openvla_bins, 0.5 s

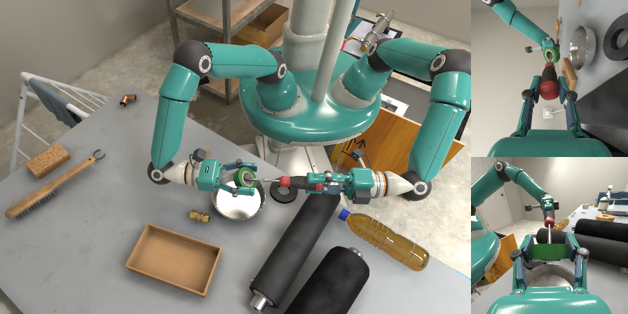R 39 55 781, 99 8 -11, -13 81 -57, 58. L 187 64 759, -99 -1 11, 8 65 76, 31. Camera 814, 0 -57 -82

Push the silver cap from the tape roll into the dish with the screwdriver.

132 128 128 128 128 128 134 126 128 128 128 128 128 1
